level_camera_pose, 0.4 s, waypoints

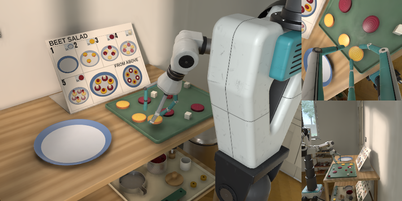R 20 629 1011, -33 91 25, 73 42 -55, 56, tips 0 -34 199, 31 17 200, -31 17 199. Base. Camera 686, 1 49 87, 100 -2 0
R505657503467591525573542445056t500500500i500500500m500500500 B500500500

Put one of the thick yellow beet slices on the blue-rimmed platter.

R503655502467591525572542445041t500499500i491498499m510499499
